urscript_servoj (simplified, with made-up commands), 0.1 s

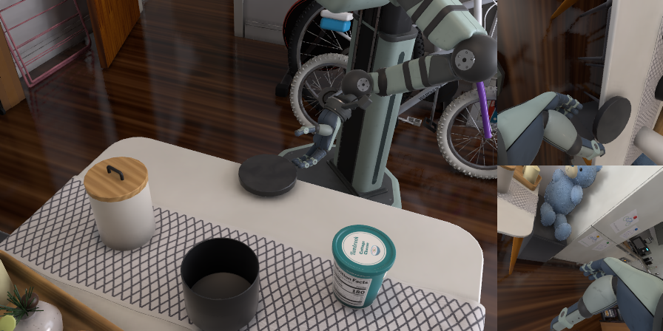R joints 136 20 68 110 69 -2 -2, 497 -69 267, 0 0 -100, 100 0 0, 81, tips 13 -10 103, 18 89 104, 3 90 105, -11 90 102. L joints 148 107 -43 137 -68 44 24, 340 377 25, 98 19 1, 3 -20 98, 66, tips 13 0 105, 17 -79 105, 3 -79 105, -11 -79 102. Torso joints 661. Camera 754 1129 683, -28 -72 -64, -93 36 0
right: servoj([2.3715, 0.3480, 1.1812, 1.9140, 1.2068, -0.0276, -0.0290])
right: rq_move(0)
right: set_thumb([0.013, -0.010, 0.103])
right: set_index([0.018, 0.089, 0.104])
right: set_middle([0.003, 0.090, 0.105])
right: set_ring([-0.011, 0.090, 0.102])
left: servoj([2.5800, 1.8692, -0.7589, 2.3850, -1.1875, 0.7737, 0.4261])
left: rq_move(46)
left: set_thumb([0.013, 0.000, 0.105])
left: set_index([0.017, -0.079, 0.105])
left: set_middle([0.003, -0.079, 0.105])
left: set_ring([-0.011, -0.079, 0.102])
set_torso([0.661])

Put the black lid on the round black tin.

right: servoj([2.3681, 0.3471, 1.1793, 1.9153, 1.2048, -0.0231, -0.0273])
left: servoj([2.6229, 1.9050, -0.7438, 2.3485, -1.1191, 0.8163, 0.5897])
left: rq_move(47)
left: set_ring([-0.011, -0.080, 0.102])
set_torso([0.663])
